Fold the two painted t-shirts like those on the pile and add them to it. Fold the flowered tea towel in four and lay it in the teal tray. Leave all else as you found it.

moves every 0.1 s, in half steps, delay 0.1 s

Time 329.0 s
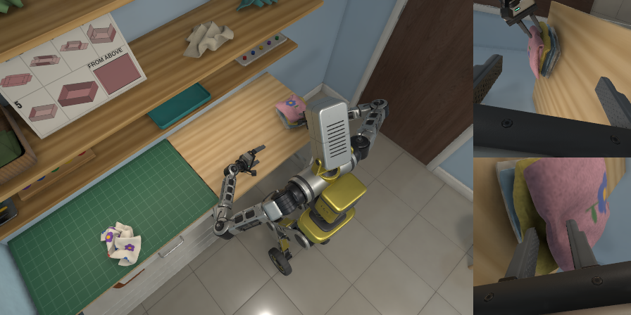C560 R588862529469568566471427562037e673801494 L524844456572531563477595480110e478828350

R516496466498500500509
R512480476492500497500
R506462487485500493509
R504452490481500491500
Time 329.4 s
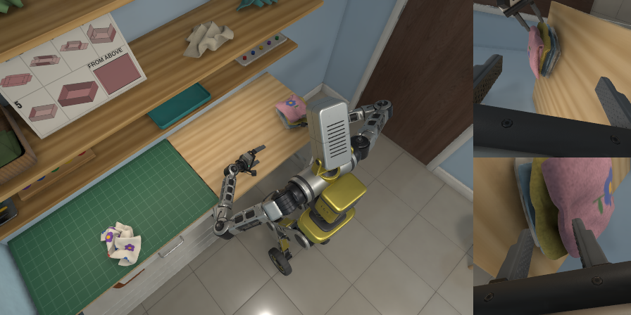C560 R591860523470570565470429564046e676800492 L524844456572531563477595480110e478828350

R503452492481500491504
R491460505485502490500
R479466517488504486504
R474468524488504484500
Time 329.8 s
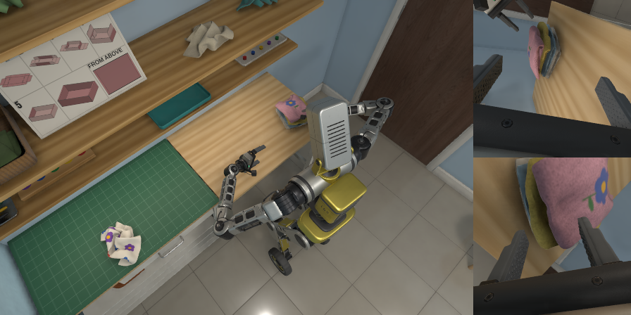C560 R590849523477581554466441573063e676796492 L524844456572531563477595480110e478828350

R476468524488504486505
R476468524488506486500e448480530
R474468524488506486504e445476528 Le498498500
R474468524488504486500
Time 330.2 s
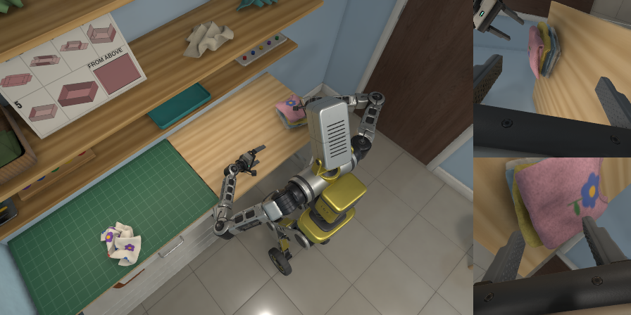C560 R585843527486587548463451579068e665793499 L524844456572531563477595480110e478827350

R476468522490504486505
R476466522490504486500
R476470520490504486500
R484482514493502491500
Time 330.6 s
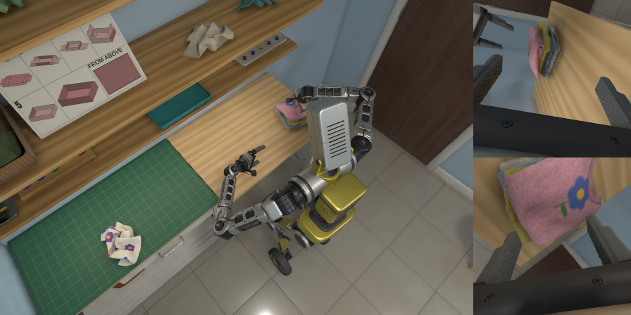C560 R579835533499592540460463584077e653789504 L524844456572531563477595480110e478827350

R495494505
hold
hold
R481502481493496507497 L495496493490500511495
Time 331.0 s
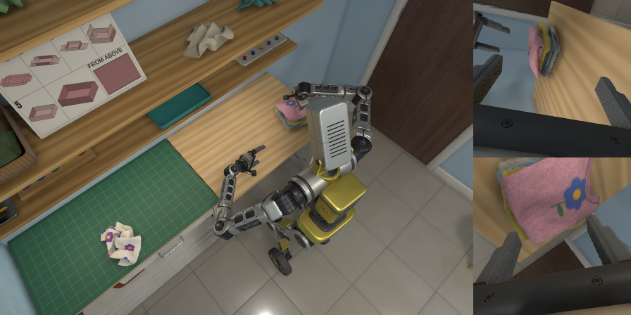C560 R578834534502593538460466585077e648787505 L524844456572531563477595480110e478827350

R462502461486492514495 L490490484483498519489
R453502452483490517500 L489488480480496523500
R453504452483490517500 L489490480480498523494
R455504454483490517500 L487488482480498523500
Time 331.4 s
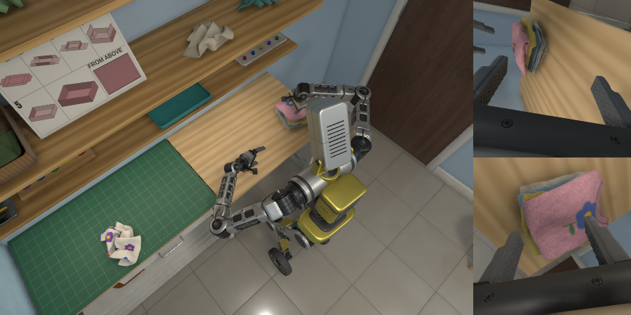C560 R571834527492595530458470586072e647788505 L523842453566545560466589470099e475821349

R455502454483490517496 L487488480478496523495
R455500452483490517500 L487488480478496523500
R455500452483490517500 L489488480480498523494
R455502454483490517500 L489488480480498523500
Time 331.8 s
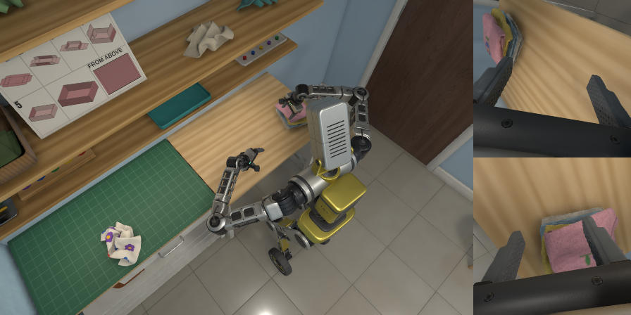C560 R561834517478596516455475586068e645790506 L520840449555565552453576456088e472814351

R455502454483490517495 L487488480480498523495
R455500454483490519500e489508502 L487486480480498523500
R455500452483490517500 L487486478480498523494
R457500452483488517500 L487486478478498523500
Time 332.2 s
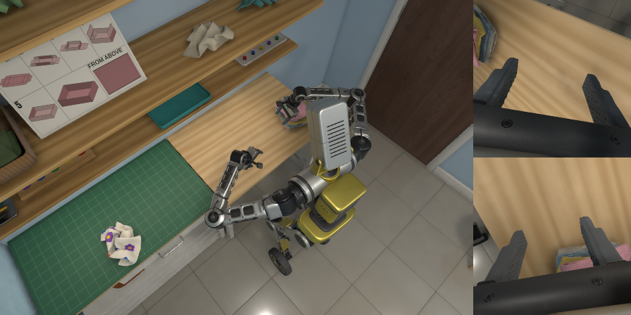C560 R550834506463593500452481585063e642793506 L517836444539582541440557443071e470810355

R457500452481488517496 L485486479478498523495
R457498454481490517500 L485484479480496525500
R455498454483490517500 L485484477480496525494
R455498454483490517500 L485484477480498523500
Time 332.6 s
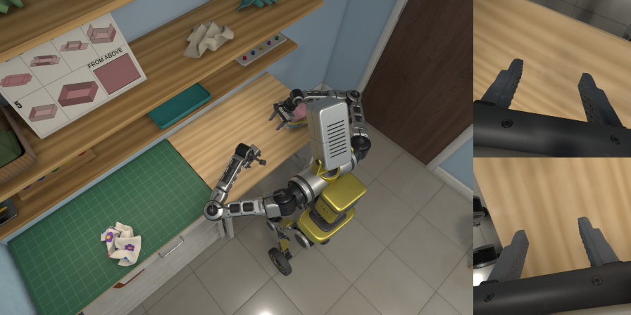C560 R541834495452586484447486583059e639797507 L513833439522593528434536434060e469806363

R457498452483490517496 L485484479480498523495
R457498452483490517500 L485484477478498523500
R460498457483492517500 L487484480480498521500e498468534
R476498474490494511500 L492490487488498514500
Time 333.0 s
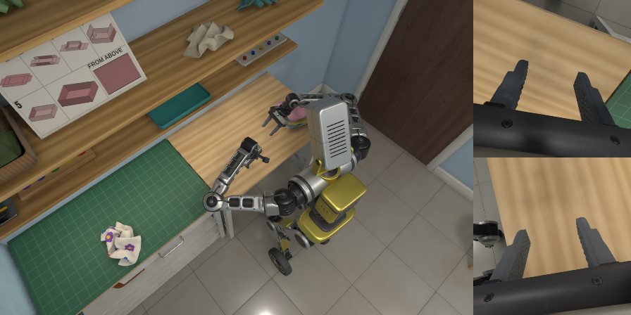C560 R531834485443577470442489581055e634802506 L510829434505599513430513429055e468802371

hold
hold
hold
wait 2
B501500503
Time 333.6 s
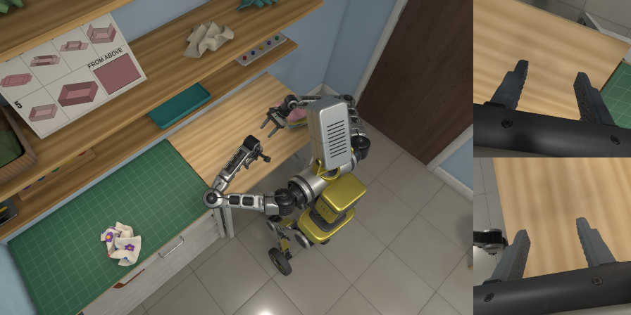C560 R529834483442574467441490580055e632804506 L510829433501600510431508428055e468799374

B501500509
B500500516
B499500522
R498500498 B500500528
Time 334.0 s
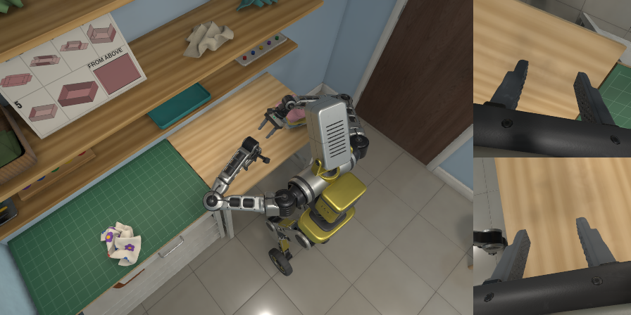C560 R526834481443574465438490578055e629804507 L508829430501600510433508426055e468799371

B500500535
L498502500 B500500541
B500500546
B500500551
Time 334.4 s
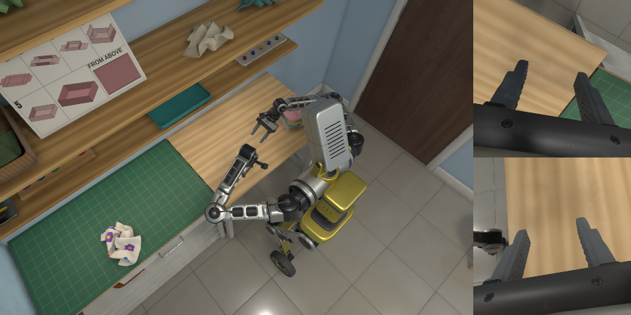C560 R516834472447574459430490571055e617804510 L504829420500600510442508419055e471799358

L500500500 B500500556
B500500561
R500500498 B500500566
B500500570
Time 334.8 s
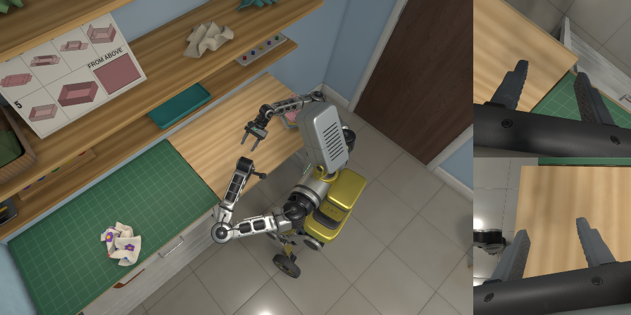C560 R504834460454574451420490559055e596804512 L500829406498600510454508411055e478799338

B500500573
B500500576
B500500579
L500500498 B500500581
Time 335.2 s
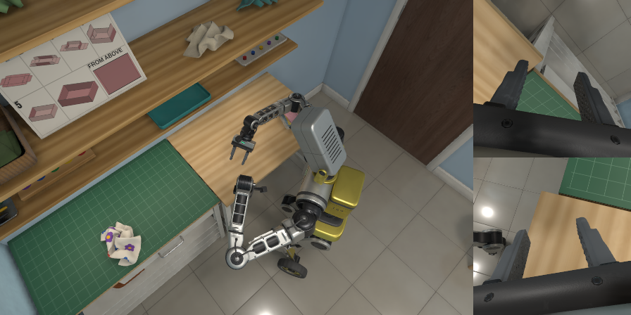C560 R491834438466574442409490540055e569804510 L499829385496600509475508403055e492799313

B500500582
B500500583
B500500584
B500500585
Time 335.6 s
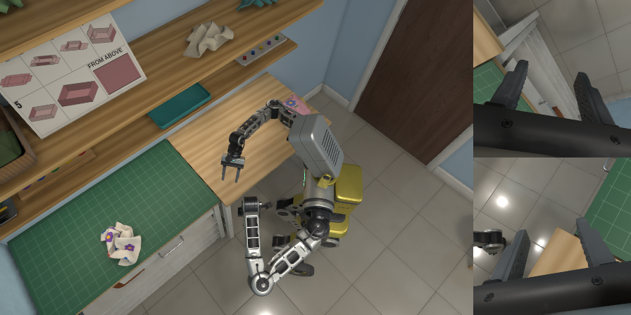C560 R482834411481574436402490517055e540804500 L503829362494600508500508400055e515799290

R500500498 B500500585
B500500584
B500500582
B500500580
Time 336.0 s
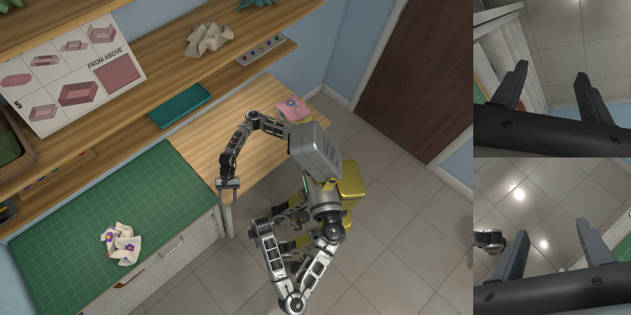C560 R481834378501574433401490488055e514804482 L515829337492599506528508404055e543799273

B500500578
B500500575
B500500572
B500500568
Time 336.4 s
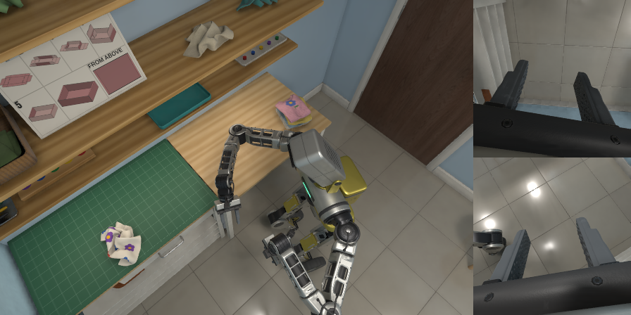C560 R487834352516574435407490465055e494804461 L529829320491599504550508414055e572799264

B500500564
R498500502 B500500560
B500500555
B500500550
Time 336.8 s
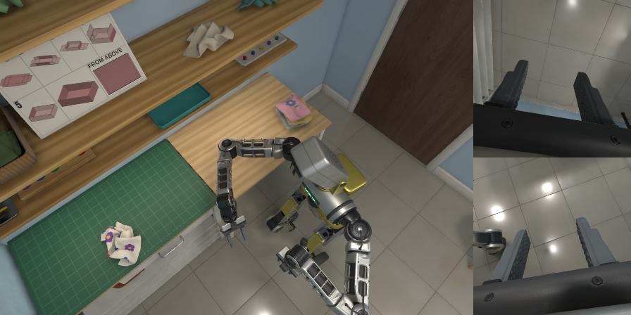C560 R496834332528574439415490448055e482804440 L544829309490599502565508425055e597799262

L498500502 B500500544
B500500539
B500500533
B500500526
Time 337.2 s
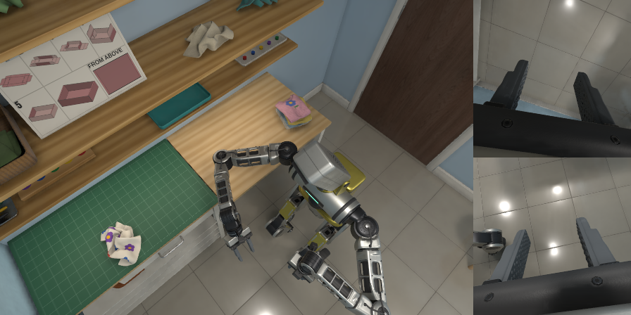C560 R504834320536574443423490437055e476804424 L555829303490600501575508434055e614799264

R500498502 B500500520
B500500514
B500500507
B501500502
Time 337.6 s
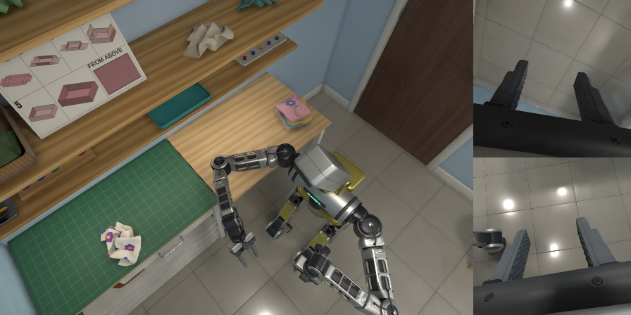C560 R508834316539574445426490433055e474804416 L559829301490600500578508438055e622799266

B506500500
L498500500 B512500500
B519500500
R498502500 B525500500
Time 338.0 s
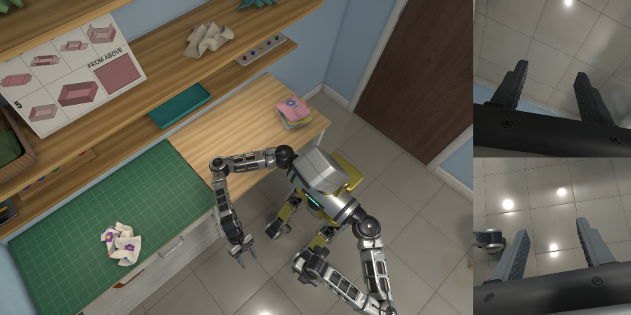C560 R505833313539574445426489433055e472804414 L557829299490600500578508438055e621799264

B531500500
B536500500
B542500499
B547500499
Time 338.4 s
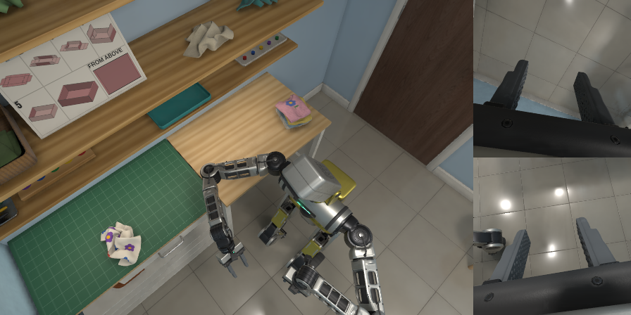C560 R496834305539574445426489433055e463804406 L548829291490600500578508438055e611799255

B552500500
B556500500
B560500500
B563500499
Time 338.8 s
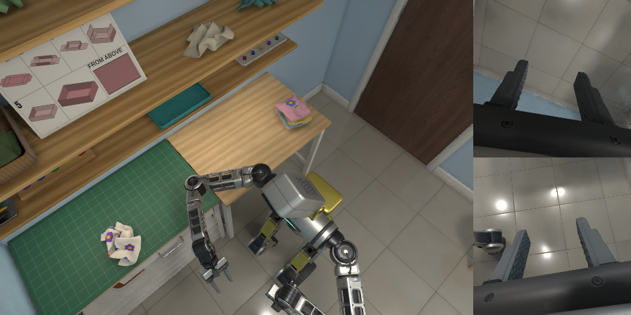C560 R477834288539574445426489433055e446804391 L529829274490600500578508438055e594799240

B566500499
B568500500
B570500500
B572500499
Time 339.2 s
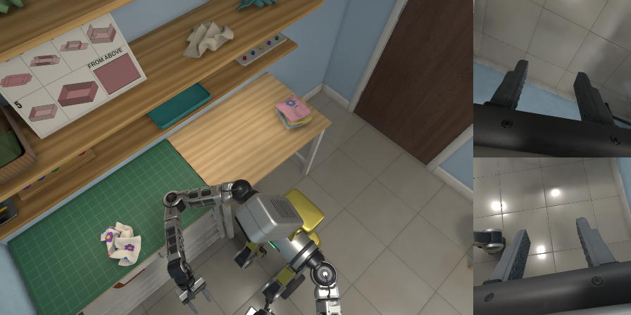C560 R455834269539574445426490433055e425804372 L507829254490600500578508438055e573799221

B573500499
L500500500 B573500500
B573500500
B572500499
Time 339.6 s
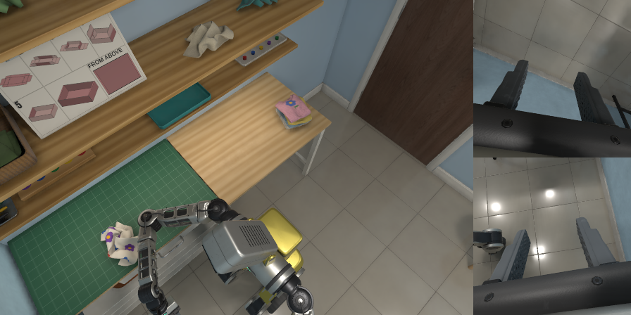C560 R431834248539574445426490434055e401804351 L483829233490600500578508438055e549799200

B570500499
B568500500
B565500500
B562500500
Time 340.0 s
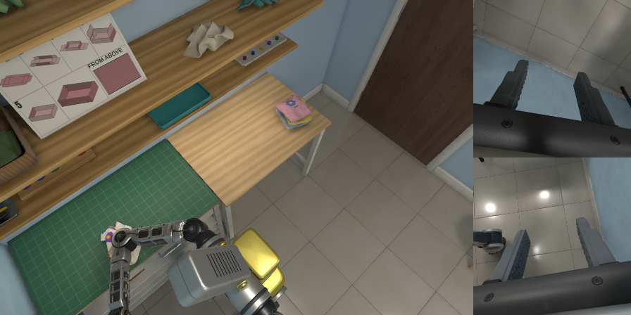C560 R409834228539574445426490434055e378804331 L460829213490600500578508438055e525799179

B559500499
B555500499
B551500500
B546500500
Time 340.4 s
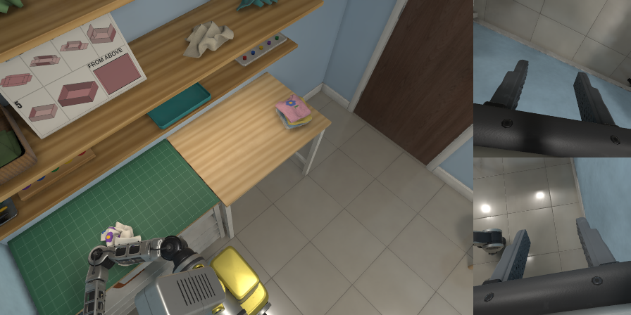C560 R391834213539574445426490434055e359804313 L443829198490600500578508438055e506799162

B541500500
B535500500
B529500500
B523500500
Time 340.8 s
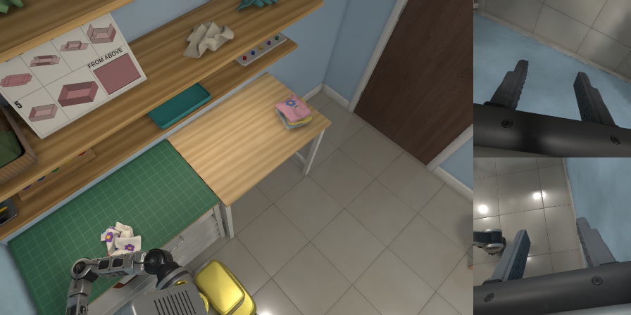C560 R377834200539574445426490434055e345804301 L428829185490600500578508438055e492799150

B517500500
B511500500
hold
B501500497
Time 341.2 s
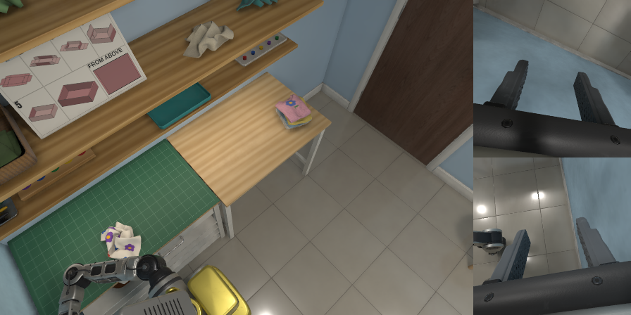C560 R372834195539574445426490434055e339804296 L423829180490600500578508438055e486799145

B500500491
B500500484
B500500477
B500500470
